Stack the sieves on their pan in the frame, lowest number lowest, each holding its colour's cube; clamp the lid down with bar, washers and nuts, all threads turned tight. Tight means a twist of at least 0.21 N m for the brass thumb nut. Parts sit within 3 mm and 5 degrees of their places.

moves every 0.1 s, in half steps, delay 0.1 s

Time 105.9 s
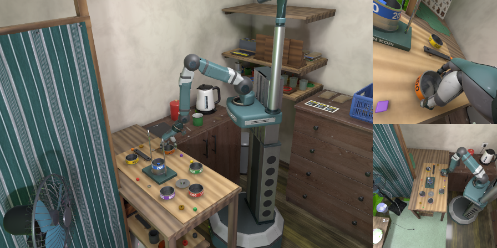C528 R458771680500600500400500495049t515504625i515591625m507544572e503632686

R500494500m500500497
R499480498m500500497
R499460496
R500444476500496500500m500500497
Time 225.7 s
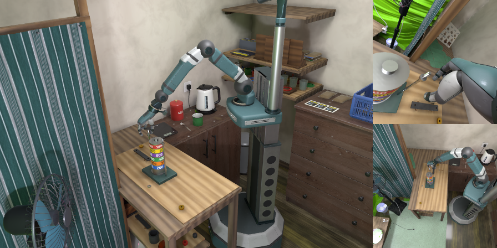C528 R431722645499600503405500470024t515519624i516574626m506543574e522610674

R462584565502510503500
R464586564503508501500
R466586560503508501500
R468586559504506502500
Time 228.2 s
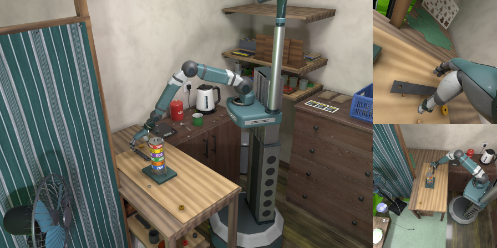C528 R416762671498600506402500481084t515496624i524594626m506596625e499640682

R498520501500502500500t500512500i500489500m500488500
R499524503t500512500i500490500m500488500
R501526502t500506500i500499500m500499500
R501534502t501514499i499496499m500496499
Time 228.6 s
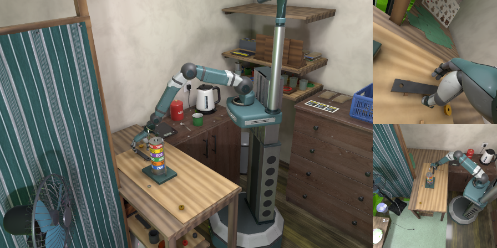C528 R416766671499600506402500482056t515511624i524582626m506582625e498643682

R499538503t500501500i500498500m500498500
R499532503t500510499i500492499m500492499
R499520503t499497500i500499500m500498500
R500510500
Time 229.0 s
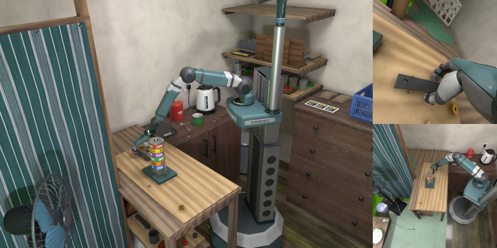C528 R416773671499600506402500482044t515518624i524578625m506578625e496649682

R500502500
hold
hold
Rt500506500i500494500m500495500
Rt500512500i500488500m500489500
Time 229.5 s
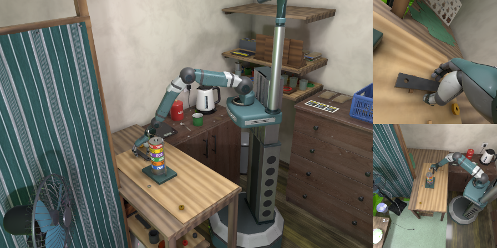C528 R416774672499600506402500482049t515515624i523579625m506579625e496650682

Rm500489500
Rt500510500i500488500m500489500
Rt501503499i500500499m500499499
Rt502515496i499496498m500494497
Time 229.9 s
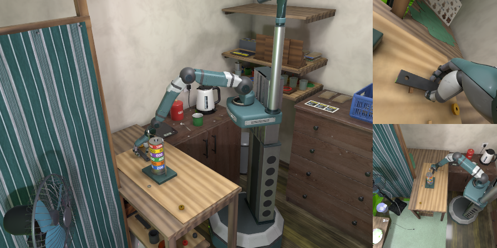C528 R416774672499600506402500482030t515523624i523567625m506570626e496650682

Rt503525491i499492497m500490495
Rt502526491i499489497m500487495
Rt502525491i499485496m499485495
Ri498484495m499484494
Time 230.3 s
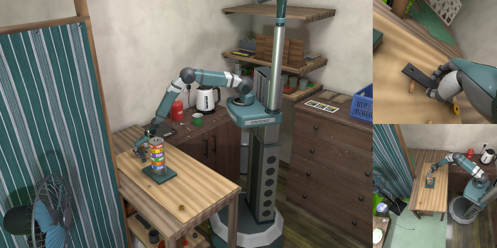C528 R416774672499600506402500482023t516530623i523566624m507569624e496650682

Rt501526491m499484495
Rt502527490i498486496m499486495
hold
R500496500
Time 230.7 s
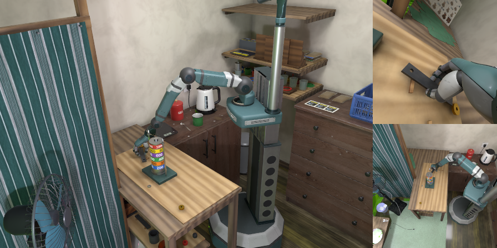C528 R416774672499600506402500482022t516528624i523565625m506567625e496650682

R500482500
R501464497
R500440490500498500500
R502420479500496500500
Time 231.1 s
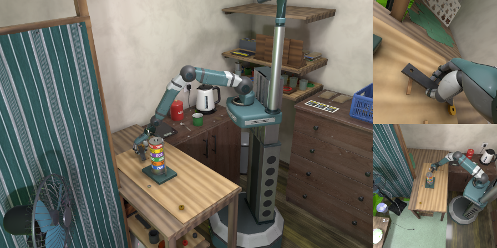C528 R416769671499600506402500482022t516528624i523565625m505567624e497647682

R503406466500494500500t501527490
R504402456500492500500
R505402451502490499500
R505402448502490499500
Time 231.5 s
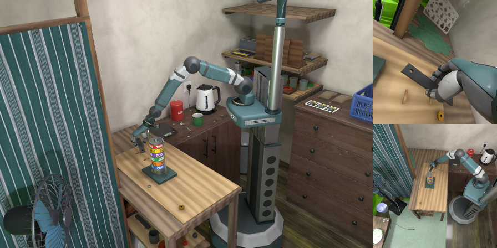C528 R416749664498600506403499477022t516528624i523565625m505567624e503633680

R507406447502490499500
R510406444500488500500
R514406442501488502500
R518408442501488502500
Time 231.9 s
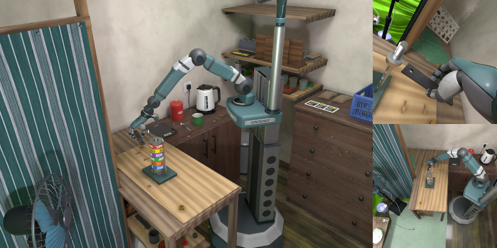C528 R418730653497600507405499469022t516528624i523565625m505567624e511622676

R523412441502488499500
R530414438502486499500t500527490
R544422436501486502500
R558432436501484502500
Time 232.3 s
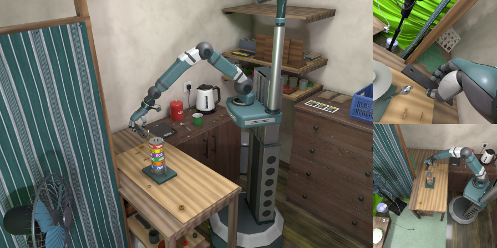C528 R422713642496600508408500461022t515528624i523565625m505567625e520612673

R572452439502484499500
R583470441502482499500
R583490448500484500500
R576504455500486500500
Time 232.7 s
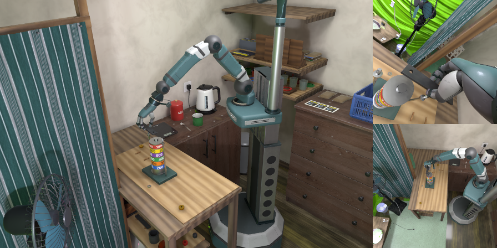C528 R438702628494599508414499449022t515528623i523565625m505567625e531603671

R552514469500490500500
R529518482
R513514491
hold
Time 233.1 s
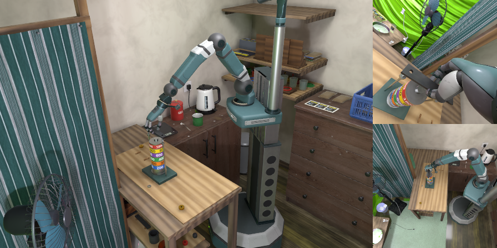C528 R448705623493599508417499444022t514528623i523565625m505567625e537600670

hold
hold
R500502500499502498500
R500504500498506497500
hold
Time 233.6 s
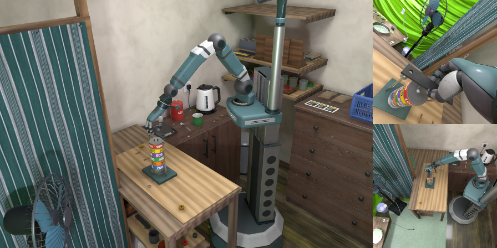C528 R448706622494600507417499444022t514528623i523565625m505567625e536601669

R500500500499502498500
hold
hold
R500500500
R498504501
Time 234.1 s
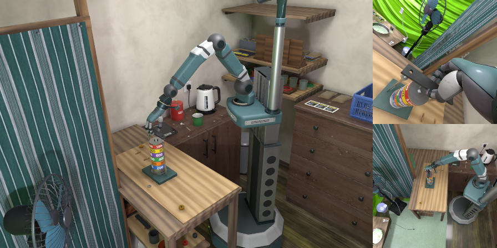C528 R448706622496600506416500446022t514528623i523565625m505567625e536601669

R500506500
R500508500
R501508502
R501508502
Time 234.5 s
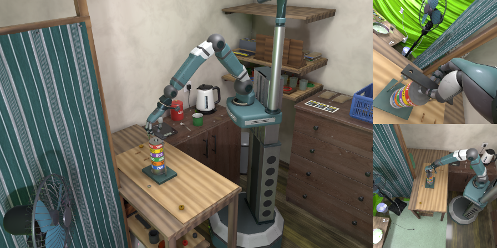C528 R448708622496600506416500446022t514528623i523565625m505567625e535601669

R500508500i499486495m500487495
R500508500
R500508500
R501508502
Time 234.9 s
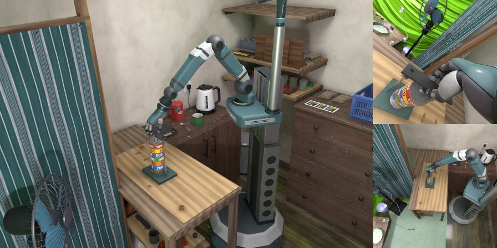C528 R448709622496600506416500446022t515528623i524564625m506567625e535602668

R501506502
hold
hold
hold
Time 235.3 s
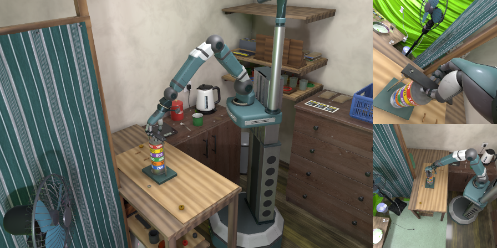C528 R448711622496600506416500446022t515528623i524564625m506567625e534602668

R502504499
R502508499
R500510500
R500510500
